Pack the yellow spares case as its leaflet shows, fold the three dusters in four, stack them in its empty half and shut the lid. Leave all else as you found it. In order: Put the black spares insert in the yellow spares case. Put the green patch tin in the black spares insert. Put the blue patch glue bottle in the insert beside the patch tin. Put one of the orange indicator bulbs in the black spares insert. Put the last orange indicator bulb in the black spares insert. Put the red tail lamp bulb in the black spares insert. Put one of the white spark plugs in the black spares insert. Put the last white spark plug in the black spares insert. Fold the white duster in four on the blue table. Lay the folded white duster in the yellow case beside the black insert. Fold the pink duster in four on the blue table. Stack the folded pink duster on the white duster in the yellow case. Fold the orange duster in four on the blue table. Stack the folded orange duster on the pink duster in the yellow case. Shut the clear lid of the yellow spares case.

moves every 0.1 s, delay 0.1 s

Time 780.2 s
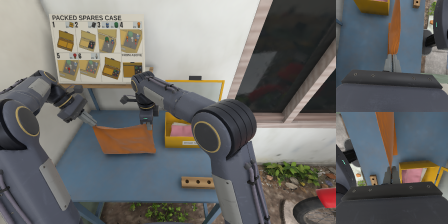C542 R477618355500600500501500600002e524544291 L417611355548587500500501400002e424541286 E500541

R501510479 L501511479
R501511478 L501511478
R501511478499500500500 L501510478499501500500
R501511478 L501510478
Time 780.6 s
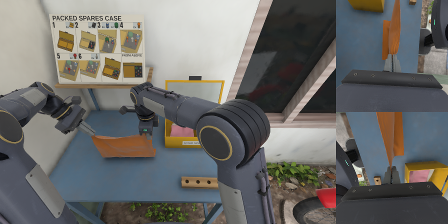C542 R477623346500600500501500600002e525541287 L417617346548587500500500400002e423538280 E500541

R501511479499500500500 L501511479499500500500
R501511478499500500500 L501511478
R501510478499500500500 L501510478499500501500
R501511478499500500500 L501510478499500501500
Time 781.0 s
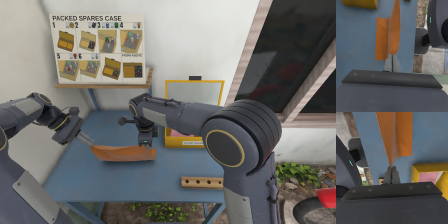C542 R477629336500600499501501600002e526539283 L417622337548587499499499400002e421537274 E500541

R501511479 L501510479499500500500
R501511478499500500500 L500511478499500500500
R501511478 L500511478499500500500
R501511478499500500500 L501511478
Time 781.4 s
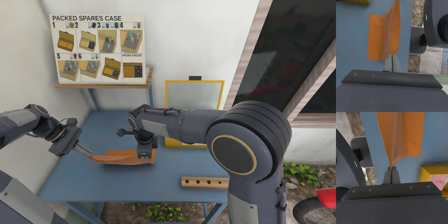C542 R477634327500600497501503600002e527538280 L417627328548588498499498400002e420536269 E500541

R501511478 L501511478499500500500
R501511478499500500500 L501510478
R500510479499500501500 L501510480499500501500
R500507484499500501500 L501508484
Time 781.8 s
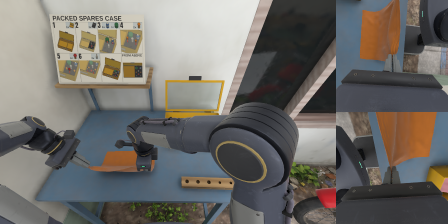C542 R477639318500600496501504600002e527537278 L417632319549587497499496400002e419535265 E500541

R501505490 L501505489499500500500
R501502495 L501502494
hold
hold
